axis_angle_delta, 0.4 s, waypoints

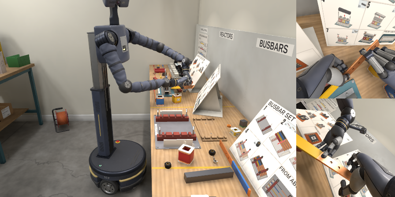R 620 60 947, 69 30 -67, 40 62 68, 32, tips 15 13 108, 16 76 108, 6 43 69, -10 42 59, -22 41 54. L 563 123 926, -46 -63 -62, -76 -8 64, 0, tips 15 -40 123, 21 -57 125, 4 -53 126, -13 -50 122, -27 -50 109. Base. Camera 727 -1564 1464, -24 90 -36, 97 26 -1

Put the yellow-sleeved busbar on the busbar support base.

right position: -0.1 0.0 0.0; gripper: 2.9; thumb: 0.2 0.4 -0.2; index: 0.0 0.1 0.0; middle: 0.0 0.1 0.5; ring: 0.0 -0.1 0.5; little: 0.0 -0.1 0.5
left position: 0.0 0.0 0.2; rotation: -0.06 0.01 1.00 0.1; gripper: 0.0; thumb: 0.1 -1.9 -0.7; index: -0.1 1.1 -0.4; middle: 0.0 0.9 -0.4; ring: 0.1 0.4 -0.1; little: 0.0 0.0 0.0
base: 0.0 0.0 0.0
